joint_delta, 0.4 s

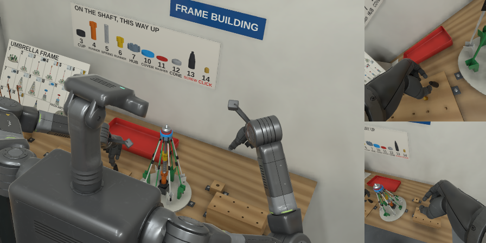R joints 55 37 -18 117 58 -98 59, 489 -171 380, 4 50 -87, 100 -8 0, 5, tips 15 32 124, 16 61 125, 6 43 74, -10 41 66, -22 40 59. L joints 79 51 -104 96 38 -53 79, 542 280 80, 0 1 -100, -98 -18 0, 12, tips 15 -27 124, 16 -66 125, 6 -43 75, -10 -40 66, -21 -39 60. Torso joints 279. Base. Camera -572 -457 1247, 74 32 -59, 44 -90 6

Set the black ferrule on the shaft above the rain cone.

R500500500500500500500501t500500500i500500500m500500500r500500500l500500500 L475482488470472524525501t500500500i500500500m500500500r500500500l500500500 B500500500
